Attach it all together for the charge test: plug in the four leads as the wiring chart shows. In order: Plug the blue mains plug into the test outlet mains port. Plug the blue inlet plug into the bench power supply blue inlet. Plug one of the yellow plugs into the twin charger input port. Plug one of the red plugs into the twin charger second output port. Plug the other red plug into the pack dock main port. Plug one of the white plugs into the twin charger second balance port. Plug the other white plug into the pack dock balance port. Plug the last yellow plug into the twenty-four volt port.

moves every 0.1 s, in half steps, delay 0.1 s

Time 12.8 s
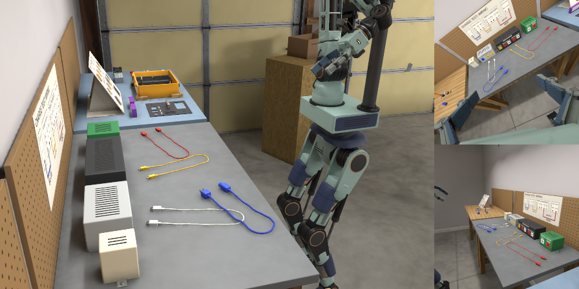C524 R590585599426563478491523597138e616511694

hold
B502502500
B506506499
B513512498
B519518498
B524523498
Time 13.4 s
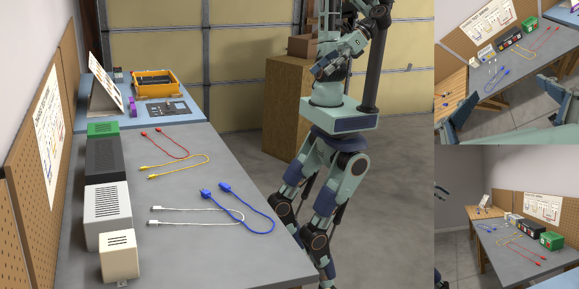C524 R586585594426563478491524597138e613511688

B529527497
B533531496
B536533496
B537534496
B537535496
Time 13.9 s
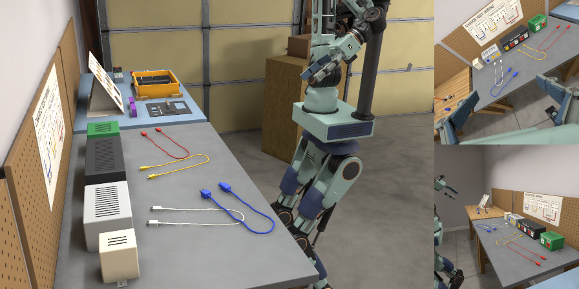C524 R573585572425563479493523597138e601511666

B536535496
B534533496
B532530496
B528526497
B523521497
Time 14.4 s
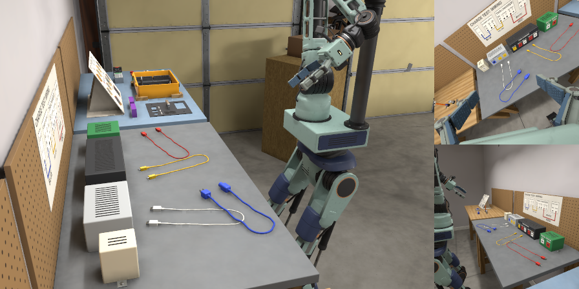C524 R559585551425563480494523597138e589511645

B518516498
B512511499
B506506500
hold
hold
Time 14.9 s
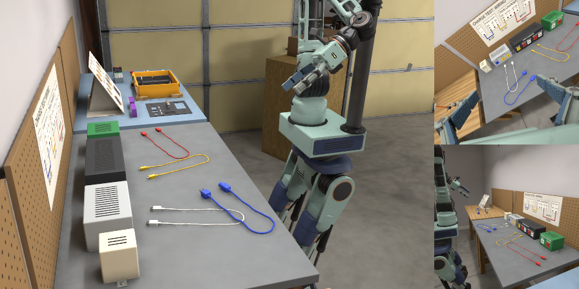C524 R555585544425563481495523597138e585511638

hold
hold
hold
R500502502500502498500
R497506503497506495500
R490512506495514488500
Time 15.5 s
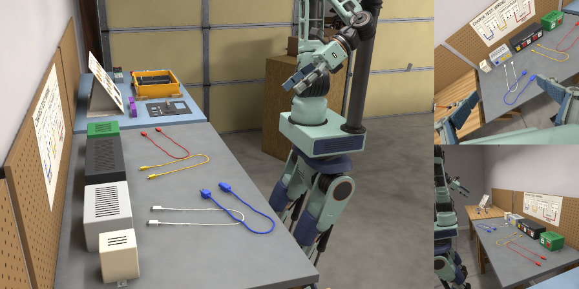C524 R555585545425564481496524597138e585511638

R487520509493526480500
R483526510490536473500
R481530512486544467500
R480532514481554462500
R479532509477566459500e496496474
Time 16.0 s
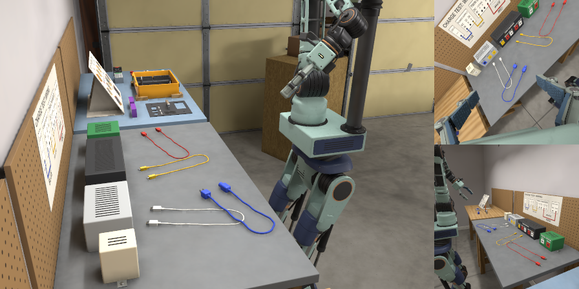C524 R550591548439579496533530589138e586510634

R475528502472576458500e493496469
R468522494468584455500e497494470
R458510487462594455500e498496468
R442498477457602458500e493498469
R419484471455608460500e491498469
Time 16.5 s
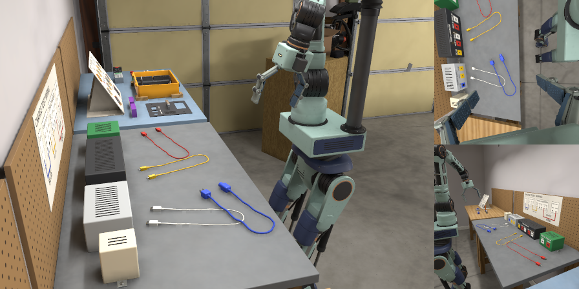C524 R541597546479598502595520526138e585509625

R390468470450614462500e490498466
R357454478450616471500e485498461
R347470492469596486500
R392520503507540504500
R456572503544484513500
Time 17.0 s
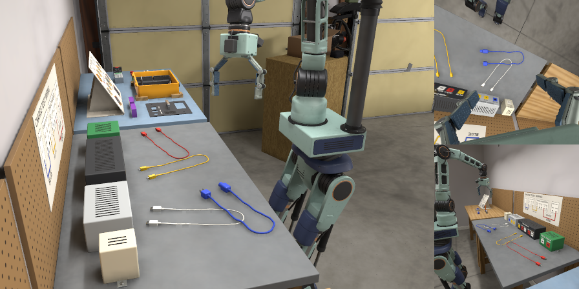C524 R507590542494597476575489434138e580510607

R493594504562452516500e476522399
R500594506567442511500e473528402
R498588510566440507500e471536402
R495580505563444504500e472542406
R493574502558446500500e471546412
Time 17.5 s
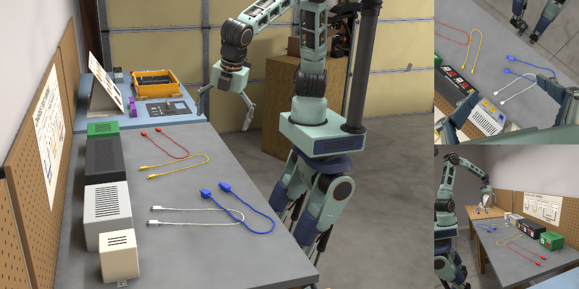C524 R503614543483595528595523478138e572518580

R490568499552450497500e471548420
R491564496547454495500e473550429
R492560492543458494500e475550438
R492556492539462493500e476548447
R492552490533466494500e478544455
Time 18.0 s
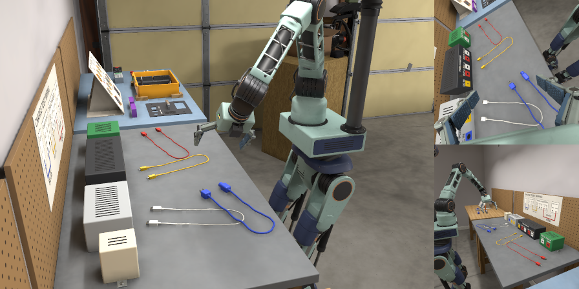C524 R501632542467575557593517531138e564532561

R495546488526470494500e482540465
R497540489522474495500e485534471
R498532491518480494500e489528479
R500524494514484495500e492522483
R499516496509490498500e494514490
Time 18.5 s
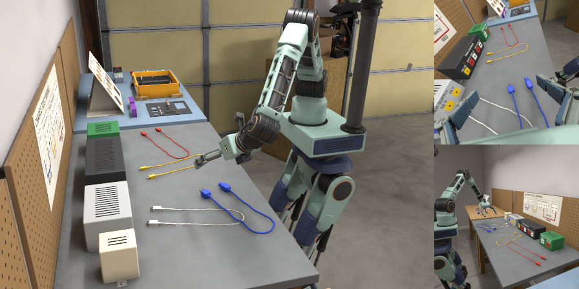C524 R500643539456563564583502556138e561541553

R500508498504494499500
R500502498
hold
hold
R498518501498500500460
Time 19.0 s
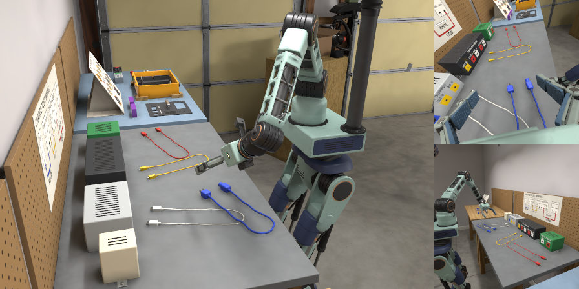C524 R500644538454561564581500559138e560542552

R497536505498500500460
R494548509500502500460
R494554509500502500460
R496550507500500500460
R497538505500500500460
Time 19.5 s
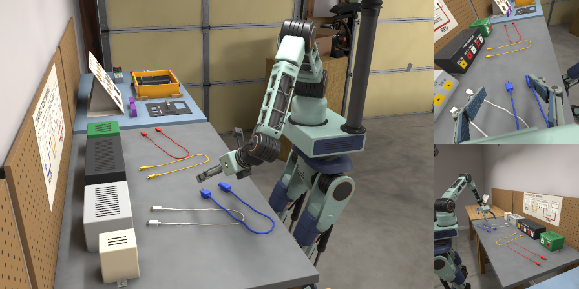C524 R499656540454562564581500558095e558549548

R497526503498500500460
R498520501498500500469
R500512502
R500506500
hold
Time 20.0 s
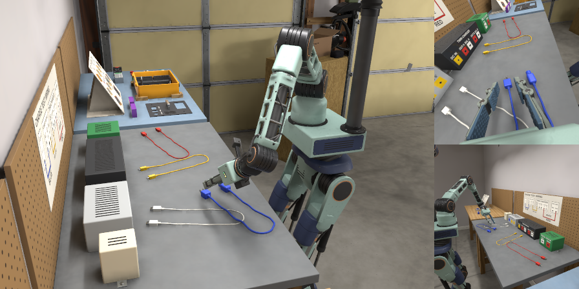C524 R498661541454562564581500558042e556552547

R500502500
hold
hold
hold
R494514507
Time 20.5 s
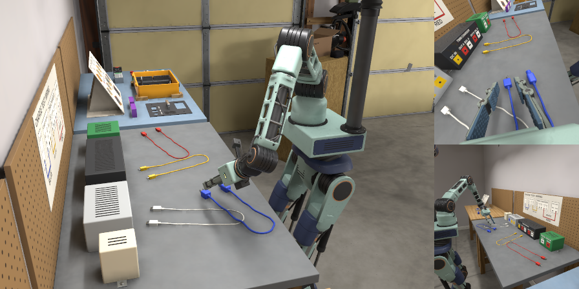C524 R498662541454562564581500558042e556552547

R488530514
R482540520
R482544520
R485538519
R488526515
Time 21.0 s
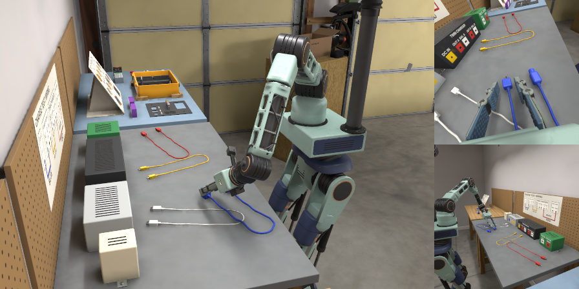C524 R494672545454562564581500558042e553557545

R491516510
R497510505
R500506502
R500502502
hold
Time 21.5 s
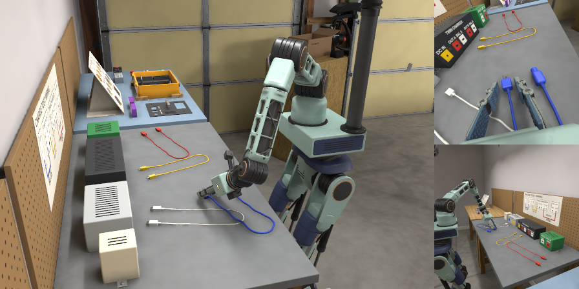C524 R493674547454562564581500558042e552559544

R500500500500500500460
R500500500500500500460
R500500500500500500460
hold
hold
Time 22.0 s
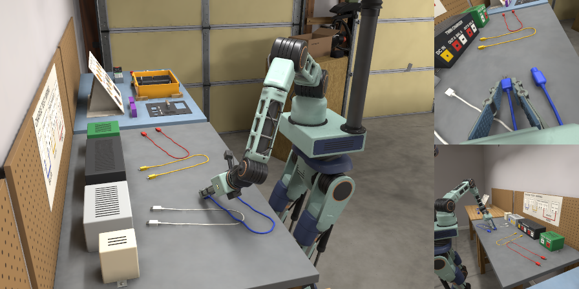C524 R493674547454562564581500558025e552559544

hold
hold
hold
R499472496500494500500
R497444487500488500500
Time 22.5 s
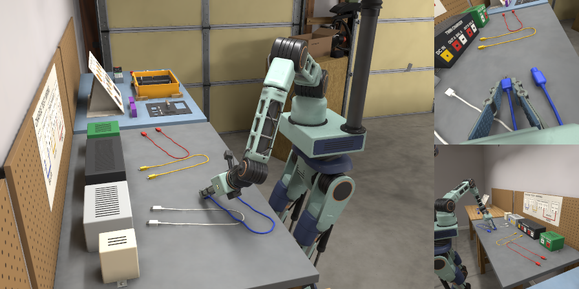C524 R493672547453562563580500560025e553557545

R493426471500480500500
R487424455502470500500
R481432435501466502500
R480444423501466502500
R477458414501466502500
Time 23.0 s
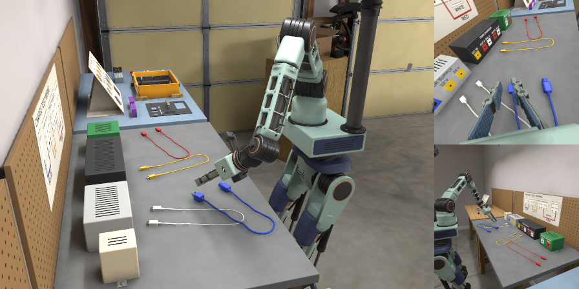C524 R489653533438561549562500579018e559545550

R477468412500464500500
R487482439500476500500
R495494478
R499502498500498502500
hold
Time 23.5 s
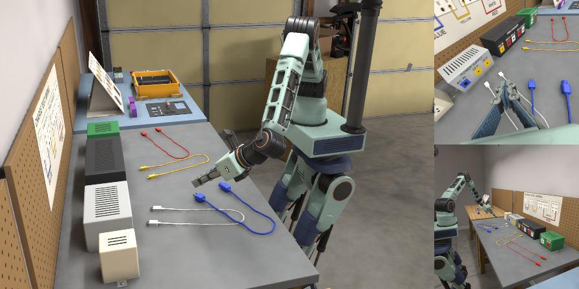C524 R486649520430561538548500588000e561544550

hold
R500500500500500500540
R500500500500500500540
R500500500500500500540
R500500500500500500537
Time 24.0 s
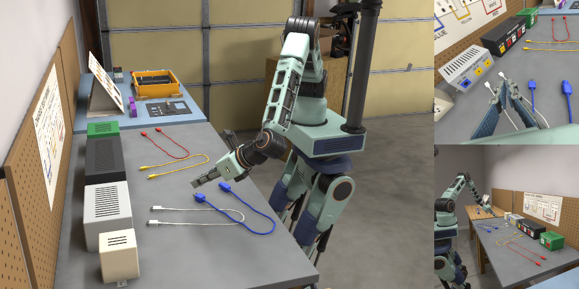C524 R486649520430561537547500588017e561544550

hold
hold
hold
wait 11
R512506518500508500500
R526514536500518500500
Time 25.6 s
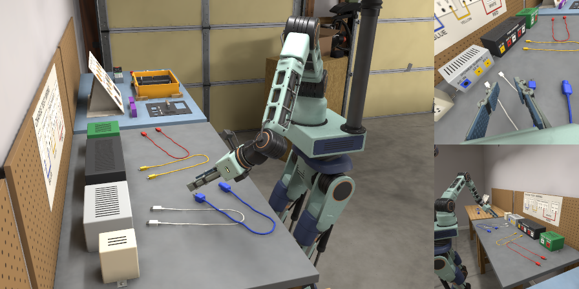C524 R486649521430561538548500588042e561544550

R536524546500526500500
R537532549502532500500
R527536542502530500500
R513536528500522500500
R503530519500514500500
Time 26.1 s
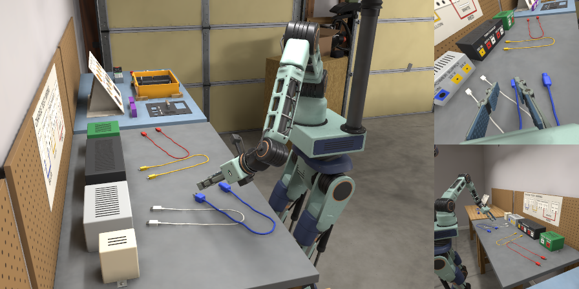C524 R494657532441560554568500573042e560550547

R498524514500508500500
R498516510
R497510505
hold
R500502500
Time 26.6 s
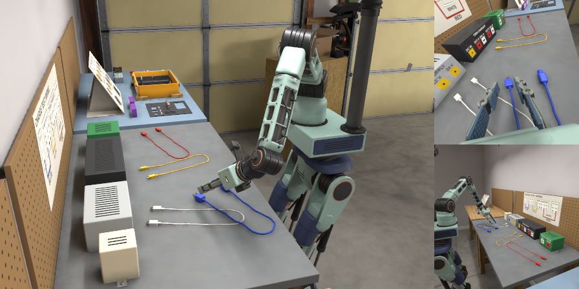C524 R494662535444560557572500570042e558552545

hold
hold
hold
R494514507
R488528514
R484538521
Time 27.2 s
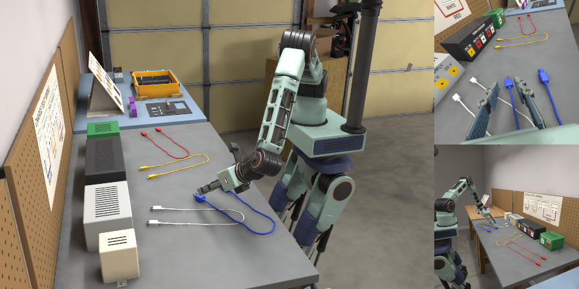C524 R493665536444560557572500570042e557554545

R482542520
R485536519
R488526514
R493516511
R494510507
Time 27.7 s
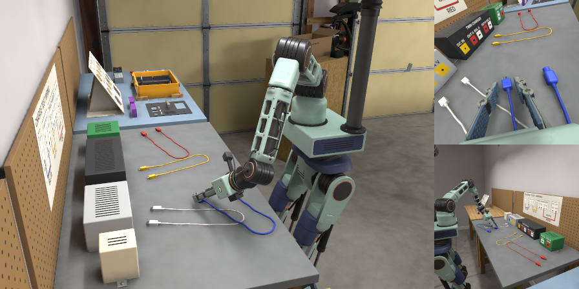C524 R489674541444560557572500570042e554559543

hold
R500502500
R500500500500500500460
R500500500500500500460
R500500500500500500461
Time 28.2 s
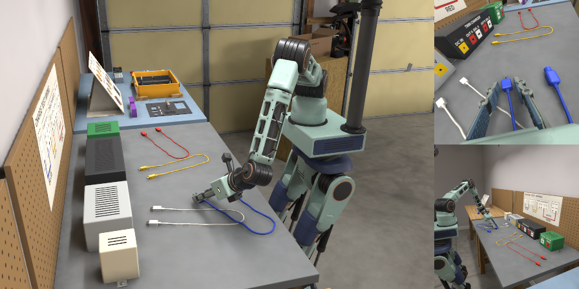C524 R489674541444560557572500570030e554559543

hold
hold
hold
hold
hold
R499472496500496500500
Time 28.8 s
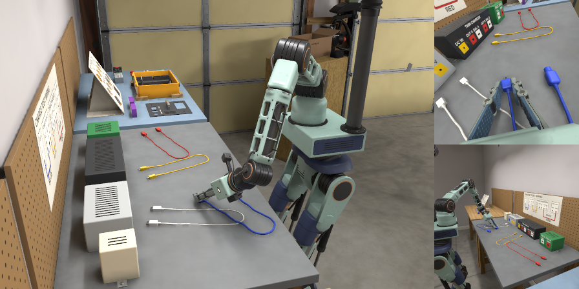C524 R489674541444560557572500570025e554559543

R497444487500488500500
R491424469500478500500
R488422450502472500500
R485432430502468500500
R482444417502466500500
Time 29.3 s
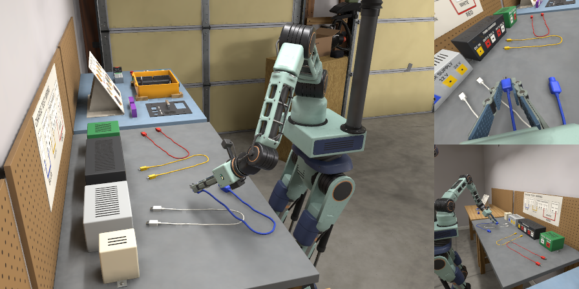C524 R487658533435560546558500582025e560547549

R480460408501464502500
R479472404500464502500
R480482400500464502500
R479490398500464500500
R479500398500464500500
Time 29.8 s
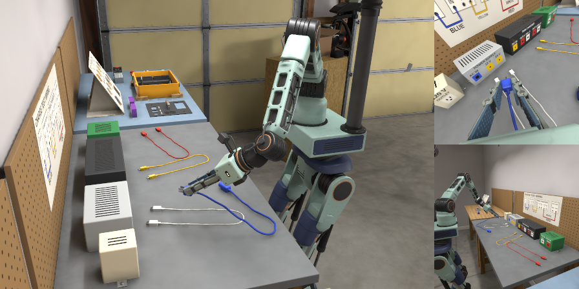C524 R481649507423559523528499596025e561547548

R476508399498464501500
R474516400498464501500
R471522402498464500500
R470532408498464500500
R468542415498464501500
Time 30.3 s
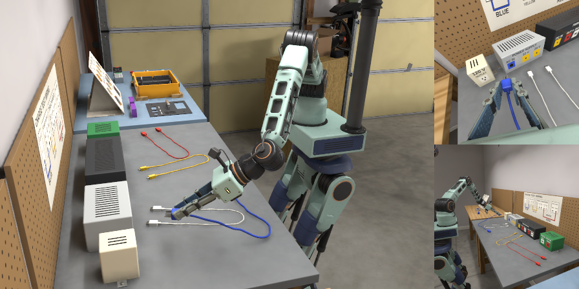C524 R475652480419559497496499600025e558556543

R469546436498470501500
R473544458498476500500
R481534477498484500500
R488526489498492500500
R493520496498496500500
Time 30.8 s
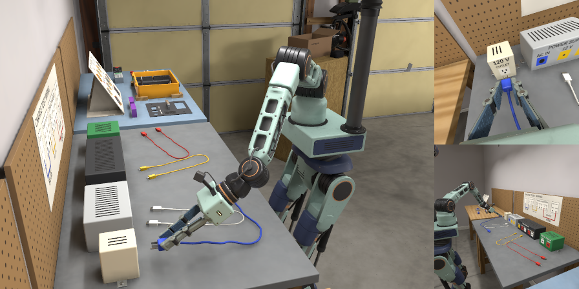C524 R468663466421558480475500597025e554566540

R494514499
hold
hold
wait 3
R492502500
R484504498
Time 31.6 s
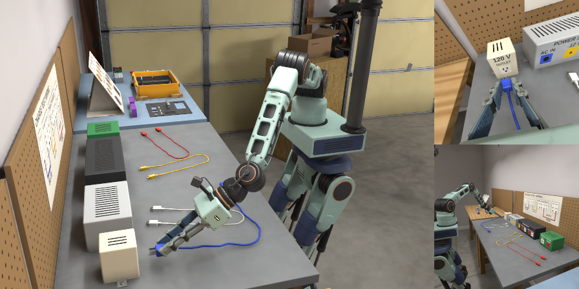C524 R467665466422558478473500596025e553567539

R480506499500500502500
R482506499
R486504498
R488502497
R490502498
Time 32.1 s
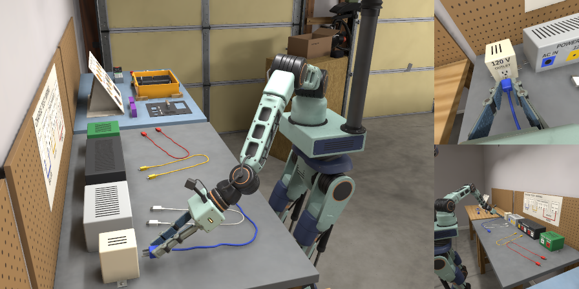C524 R462666465421558478473500596025e551570539

R488500497
R488500497
R488500497
R488500497
R486500497
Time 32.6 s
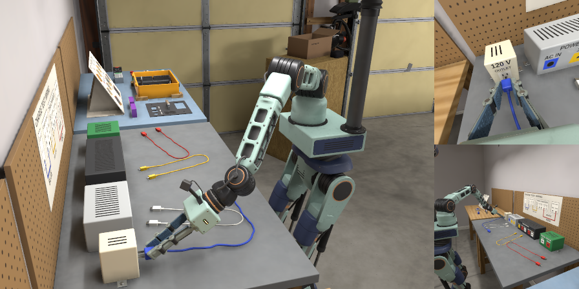C524 R459666465421558478474500596025e549572540

hold
hold
hold
R490500498
R484500496
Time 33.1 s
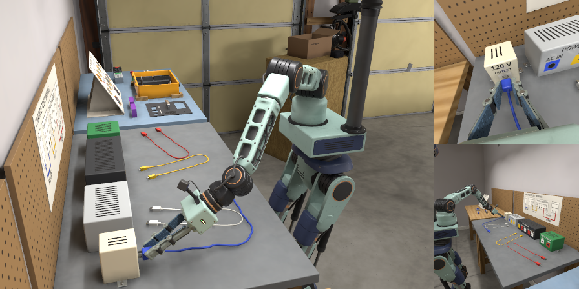C524 R458666464421558478474500596025e548573540

R479500495
R477500494
R475500494
R473500493
R475500494
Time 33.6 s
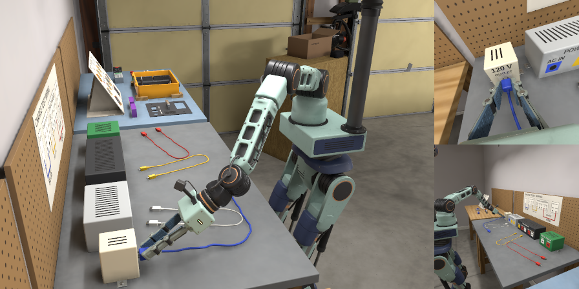C524 R456666464422559479474500597025e546575540

hold
hold
R486500497
R492500498
R498500500
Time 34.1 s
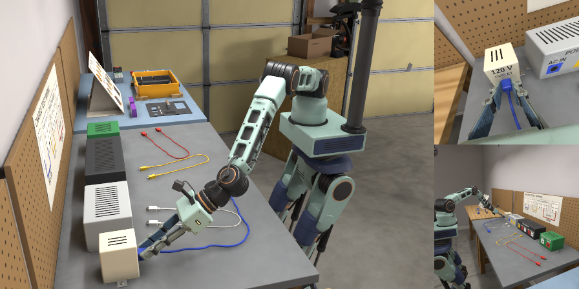C524 R455666464422558479474500597025e546575540

R504500501
hold
R504500501501500502500
hold
hold
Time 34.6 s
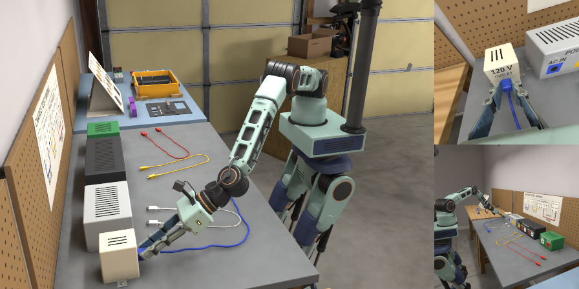C524 R455666464421557478474500596025e547575540

R504500501500500500521
hold
hold
hold
hold
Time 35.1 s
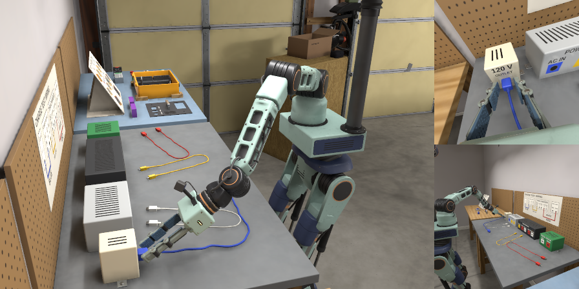C524 R456666464421557478473500596046e548574540

hold
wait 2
R508474502
R517450506500502500494
R533444525500512500500
R548456547500524498500
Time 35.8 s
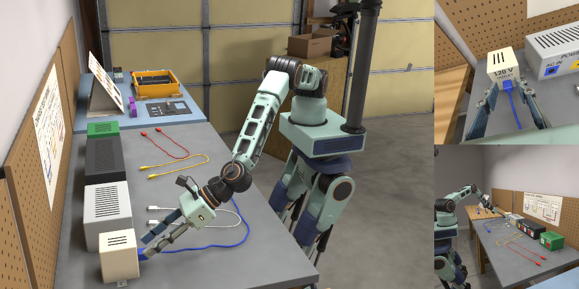C524 R459659465420557480475500597040e550566541

R559462569500538498500
R566466589503548497500
R570474598503554497500
R569480600500556498500
R569484604500558498500
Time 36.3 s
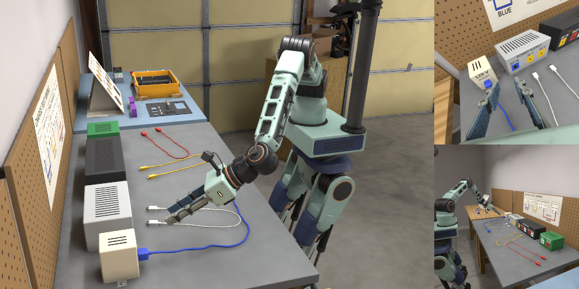C524 R475650487420559511514501599040e559555543

R569484604501558496500
R568488606501556496500
R566490606500556498500
R566494606500556498500
R568498608501558496500
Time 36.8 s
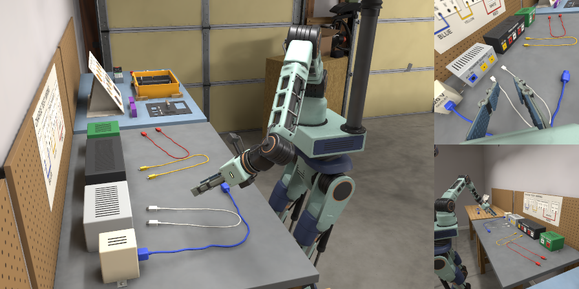C524 R493647515436561547560501580040e562548547

R566504606501558496500
R561508602500556498500
R550512587500546498500
R539518568500536498500
R525522548500526498500
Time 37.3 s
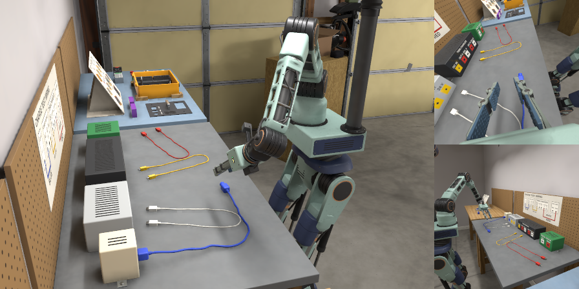C524 R509649541465563569589501545040e559544551

R516520533500518498500
R508516518
R502514509
hold
R500502502
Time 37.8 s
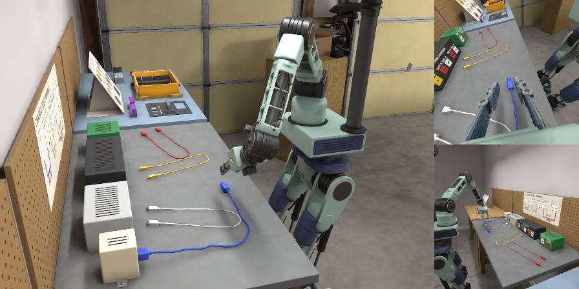C524 R512653548473563573594500535040e558546551

hold
hold
hold
R499518506
R496536516
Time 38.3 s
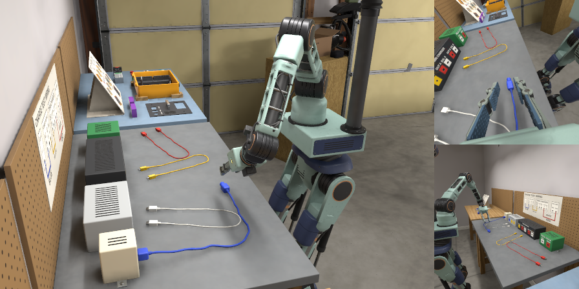C524 R512655548473563573594500535040e557546550

R493548521
R492554523
R494556525
R493554527
R495544521
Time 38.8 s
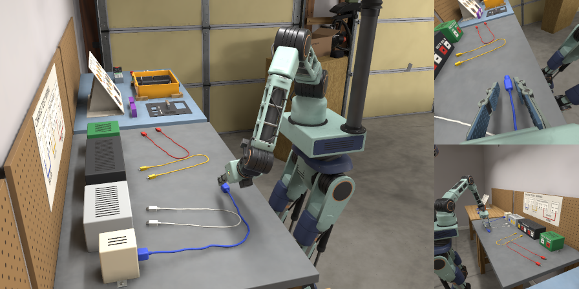C524 R509669555473563573594500535040e554553547

R496532516
R497520512
R498512510
hold
hold
